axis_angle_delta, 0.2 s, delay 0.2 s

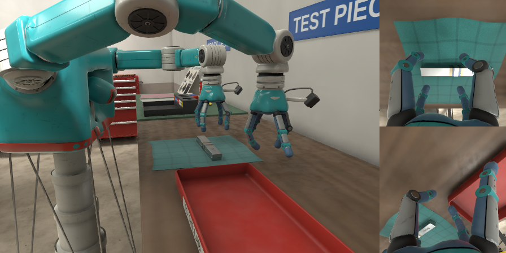R 562 -292 82, -1 -1 -100, -99 -12 1, 36, tips 0 -25 123, 90 0 114, 0 25 123, -95 0 110. L 475 -31 75, 0 0 -100, 79 -61 0, 86, tips 0 50 126, 54 0 125, 0 -50 126, -54 0 125. Base. Camera 346 -861 267, 6 97 -23, 100 -7 -3

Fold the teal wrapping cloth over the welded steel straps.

right position: 0.0 0.0 0.0; gripper: 3.7; thumb: 0.0 0.0 0.0; index: 0.4 0.0 -0.4; middle: 0.0 0.0 0.0; ring: -0.2 0.0 -0.2
left position: 0.0 0.0 0.0; gripper: 12.6; thumb: 0.0 2.2 -0.3; index: 4.1 0.0 -1.6; middle: 0.0 -2.3 -0.2; ring: -4.1 0.0 -1.7
base: 0.0 0.0 0.0
